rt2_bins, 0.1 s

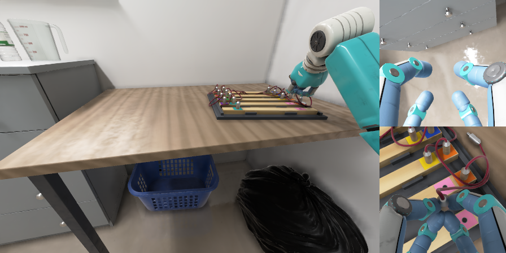R 529 -498 91, 55 -48 -69, -82 -15 -55, 4, tips 0 -11 121, 15 0 122, 0 7 118, -4 0 117. L 461 458 213, 51 24 -83, 37 -93 -4, 35, tips 0 25 123, 24 0 123, 0 -24 123, -23 0 123. Base. Head -14 29. Camera 166 -23 204, 85 -22 -48, -25 -97 0

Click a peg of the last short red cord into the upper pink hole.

0 128 128 128 129 128 128 255 128 128 128 128 128 128 128 128 128 128 128 128 128 128 128 128 128 128 184 128 128 128 128 128 128 128 128 128 128 128 128 128 128 128 128 128
